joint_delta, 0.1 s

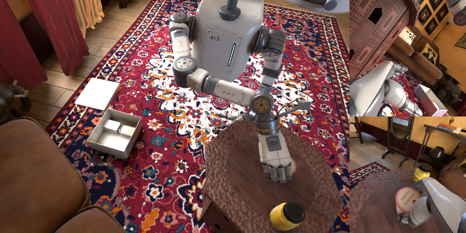R joints 87 -16 -84 61 54 -58 78, 486 275 472, -4 42 -91, 97 23 7, 52, tips 16 13 125, 21 80 125, 4 80 124, -12 74 122, -28 76 109. L joints -38 19 -11 74 -29 68 98, 161 68 205, 10 -99 -9, -97 -8 -23, 96, tips 15 12 123, 21 -106 124, 4 -106 125, -13 -107 122, -28 -104 102. Torso joints 25. Camera 843 16 1072, -59 -15 -79, -29 96 3

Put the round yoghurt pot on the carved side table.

R497499493498500503503485t499516498i500492500m500495500r500500500l500500500 L499500500502500499501500
